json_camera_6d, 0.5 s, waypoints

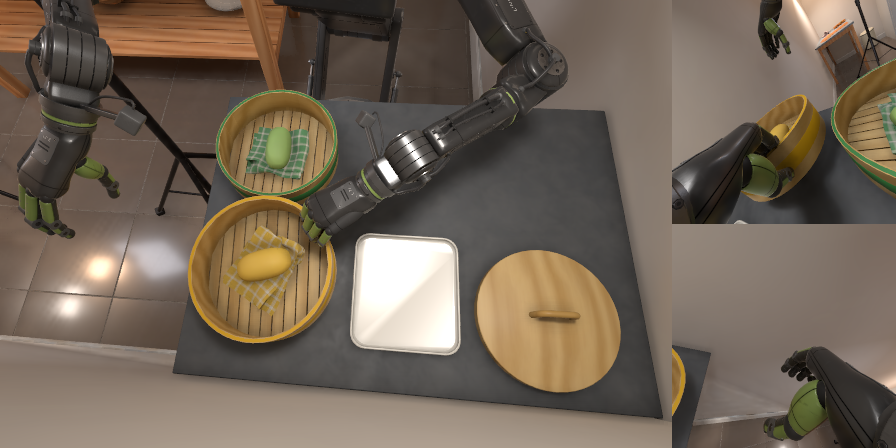R -379 -21 558, -9 52 85, -54 69 -48, 70, tips 15 4 124, 21 89 125, 4 89 125, -12 90 121, -27 91 109. L -35 -1 682, -26 43 86, 87 -28 41, 0, tips 16 -40 123, 21 -57 124, 3 -51 125, -12 -53 121, -28 -58 109. Base. Camera 742, -4 -33 -94
{"right": {"position": [-0.379, -0.021, 0.558], "rotation": [0.834, 0.506, -0.220, -0.544, 0.690, -0.478], "gripper": 0.070, "thumb": [0.015, 0.004, 0.124], "index": [0.021, 0.089, 0.125], "middle": [0.004, 0.089, 0.125], "ring": [-0.012, 0.090, 0.121], "little": [-0.027, 0.091, 0.109]}, "left": {"position": [-0.035, -0.001, 0.682], "rotation": [-0.420, -0.856, 0.301, 0.868, -0.283, 0.407], "gripper": 0.000, "thumb": [0.016, -0.040, 0.123], "index": [0.021, -0.057, 0.124], "middle": [0.003, -0.051, 0.125], "ring": [-0.012, -0.053, 0.121], "little": [-0.028, -0.058, 0.109]}, "base": [0.000, 0.000, 0.000]}

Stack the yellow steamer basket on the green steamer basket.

{"right": {"position": [-0.380, -0.022, 0.558], "rotation": [0.843, 0.492, -0.219, -0.532, 0.698, -0.479], "gripper": 0.070, "thumb": [0.015, 0.004, 0.124], "index": [0.021, 0.089, 0.125], "middle": [0.004, 0.089, 0.125], "ring": [-0.012, 0.090, 0.121], "little": [-0.027, 0.092, 0.109]}, "left": {"position": [-0.029, -0.086, 0.658], "rotation": [-0.275, -0.907, 0.318, 0.918, -0.149, 0.369], "gripper": 0.000, "thumb": [0.017, -0.074, 0.104], "index": [0.020, -0.040, 0.117], "middle": [0.005, -0.040, 0.118], "ring": [-0.012, -0.049, 0.119], "little": [-0.028, -0.056, 0.108]}, "base": [0.000, 0.000, -0.001]}
